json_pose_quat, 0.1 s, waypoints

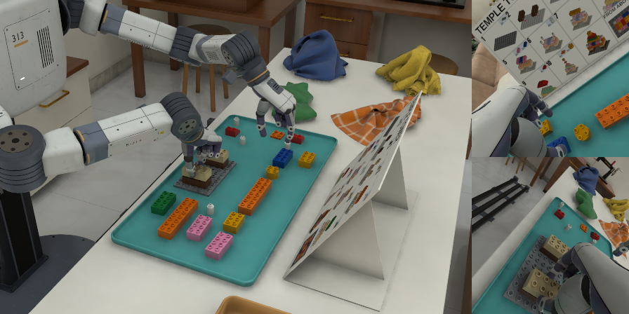R 555 12 54, 0 -1 -100, 2 100 -1, 15, tips 15 25 124, 15 65 125, 7 45 63, -10 43 56, -22 42 51. L 706 140 114, 1 0 -100, -100 3 -1, 30, tips 15 -16 124, 16 -78 126, 7 -44 74, -10 -40 66, -22 -39 60. Camera 1073 -1005 800, -32 78 -53, 92 39 2
{"right": {"position": [0.555, 0.012, 0.054], "rotation": [0.002, -0.011, -1.000, 0.005], "gripper": 0.015, "thumb": [0.015, 0.025, 0.124], "index": [0.015, 0.065, 0.125], "middle": [0.007, 0.045, 0.063], "ring": [-0.010, 0.043, 0.056], "little": [-0.022, 0.042, 0.051]}, "left": {"position": [0.706, 0.140, 0.114], "rotation": [0.002, -0.696, 0.718, -0.002], "gripper": 0.030, "thumb": [0.015, -0.016, 0.124], "index": [0.016, -0.078, 0.126], "middle": [0.007, -0.044, 0.074], "ring": [-0.010, -0.040, 0.066], "little": [-0.022, -0.039, 0.060]}}

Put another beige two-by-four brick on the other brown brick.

{"right": {"position": [0.557, 0.010, 0.053], "rotation": [0.003, -0.011, -1.000, 0.006], "gripper": 0.000, "thumb": [0.018, 0.048, 0.118], "index": [0.018, 0.042, 0.117], "ring": [-0.010, 0.043, 0.055], "little": [-0.021, 0.041, 0.051]}, "left": {"position": [0.706, 0.139, 0.113], "gripper": 0.031, "ring": [-0.010, -0.040, 0.065], "little": [-0.021, -0.039, 0.060]}}
